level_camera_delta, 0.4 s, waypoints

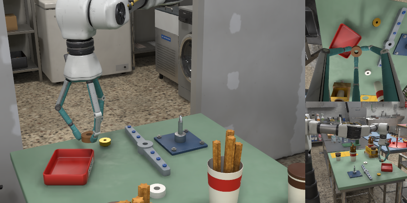R -157 430 910, 2 100 1, 100 -2 4, 31, tips 0 -22 199, 19 12 199, -18 11 199. Base. Camera 522, 0 36 93, 100 1 0

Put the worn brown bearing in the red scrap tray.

R466537480499507502485t500508498i486492496m513494496
